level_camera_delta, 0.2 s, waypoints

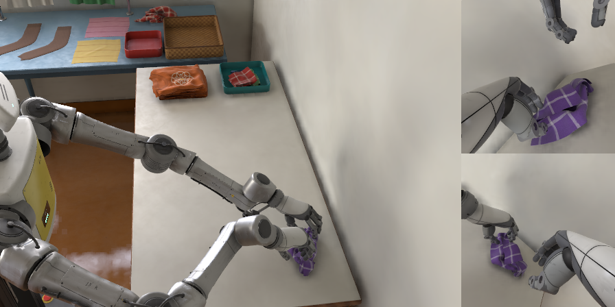R 211 1158 828, 17 98 6, 94 -18 30, 30, tips 15 27 134, 25 74 136, 7 73 136, -11 74 132. L 281 1253 975, 44 88 -20, -80 48 35, 30, tips 15 -27 134, 25 -73 135, 7 -73 135, -11 -74 131. Base. Camera 1288, 1 68 74, 100 -2 0

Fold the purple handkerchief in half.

R500500500500500500500t500500500i500500500m500500500r500500500 L502499499500499500499t500499500i500500500r500500500 B500500500
